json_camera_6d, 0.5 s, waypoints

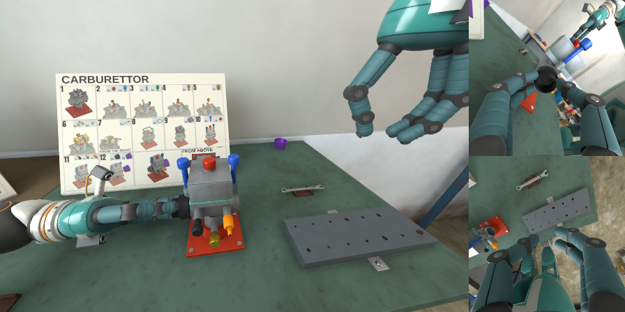R 200 -39 208, -1 88 48, 98 11 -18, 24, tips 0 -21 145, 12 20 147, -12 20 147. L -105 86 262, 99 -8 13, 10 -29 -95, 25, tips 0 21 146, 12 -21 147, -12 -22 147. Base. Head -9 29. Camera 283, 0 -88 -48
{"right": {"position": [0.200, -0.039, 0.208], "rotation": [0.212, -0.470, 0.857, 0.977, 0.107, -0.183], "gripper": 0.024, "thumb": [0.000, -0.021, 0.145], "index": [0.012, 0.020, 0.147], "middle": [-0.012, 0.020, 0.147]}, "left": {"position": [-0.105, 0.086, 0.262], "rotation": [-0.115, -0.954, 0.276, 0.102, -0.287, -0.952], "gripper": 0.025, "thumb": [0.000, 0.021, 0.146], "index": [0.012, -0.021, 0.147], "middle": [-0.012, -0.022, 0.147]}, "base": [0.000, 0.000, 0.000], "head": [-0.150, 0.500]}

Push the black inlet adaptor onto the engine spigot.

{"right": {"position": [0.200, -0.039, 0.207], "rotation": [0.213, -0.469, 0.857, 0.977, 0.106, -0.185], "gripper": 0.024, "thumb": [0.000, -0.021, 0.146], "index": [0.012, 0.020, 0.147], "middle": [-0.012, 0.020, 0.147]}, "left": {"position": [-0.104, 0.084, 0.263], "rotation": [-0.112, -0.954, 0.277, 0.104, -0.288, -0.952], "gripper": 0.010, "thumb": [0.000, 0.000, 0.138], "index": [0.012, -0.001, 0.138], "middle": [-0.012, -0.004, 0.140]}, "base": [0.000, 0.000, 0.000], "head": [-0.147, 0.499]}
